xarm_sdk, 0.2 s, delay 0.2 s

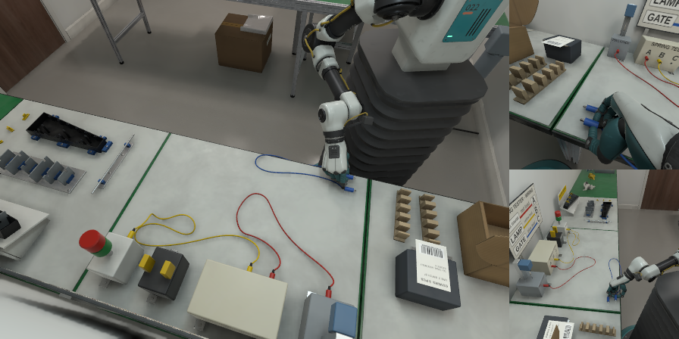R 243 -233 814, 17 43 -89, 93 -36 0, 3, tips 18 34 106, 18 58 108, 7 45 66, -10 41 59, -22 41 53. Base. Camera 704 -566 1587, -55 3 -83, 6 100 0
arm.set_servo_cartesian([243.0, -233.0, 813.7, -179.9, -27.2, 68.7])
arm.set_gripper_position(25)
arm.move_thumb(17.9, 33.6, 106.1)
arm.move_index(18.3, 58.0, 107.9)
arm.move_middle(6.7, 44.8, 65.8)
arm.move_ring(-10.2, 40.7, 58.7)
arm.move_little(-21.6, 40.6, 53.4)
base.move(0.0, 0.0, 0.0)

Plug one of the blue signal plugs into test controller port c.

arm.set_servo_cartesian([300.2, -289.5, 848.7, -178.5, -29.5, 51.7])
arm.set_gripper_position(3)
arm.move_thumb(18.0, 36.3, 104.7)
arm.move_index(18.7, 54.7, 106.3)
arm.move_middle(6.7, 44.8, 65.7)
arm.move_ring(-10.2, 42.6, 57.7)
arm.move_little(-21.6, 40.6, 52.4)
base.move(-0.1, 0.0, 0.0)
